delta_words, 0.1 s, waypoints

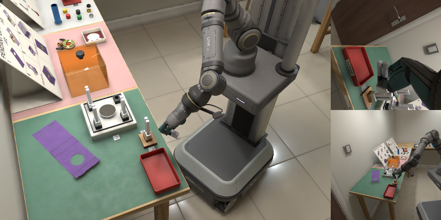R 16 871 680, -28 94 18, -76 -11 -64, 3, tips 12 31 103, 16 46 105, 4 46 105. Base. Camera 1008, 1 75 66, 100 -1 0

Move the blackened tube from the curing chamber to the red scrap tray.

R right 1 down 18 near 33 tipaway 6 ccw 2 tipleft 5 close 3t503526487i500481490m501488493 B500500500
